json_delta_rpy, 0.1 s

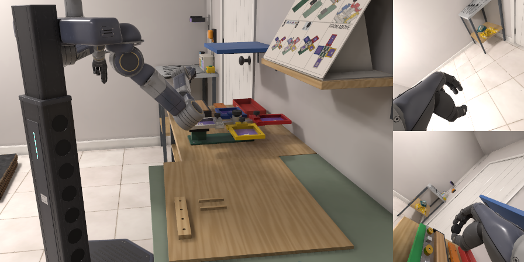R 627 23 163, 61 29 -74, 56 50 66, 18, tips 15 29 124, 25 62 125, 6 62 126, -10 43 56, -22 42 51. L 467 494 154, -1 0 -100, -58 -82 1, 34, tips 15 -22 124, 24 -71 125, 6 -71 125, -10 -41 66, -21 -39 60. Base. Camera -732 -1259 517, 71 64 -31, 67 -75 -2

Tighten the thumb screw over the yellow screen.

{"right": {"position": {"x": -4.8, "y": -17.5, "z": 0.7}, "rotation": {"roll": -1.5, "pitch": 1.4, "yaw": 1.7}, "grip": 0.03}, "left": {"grip": 0.36}}
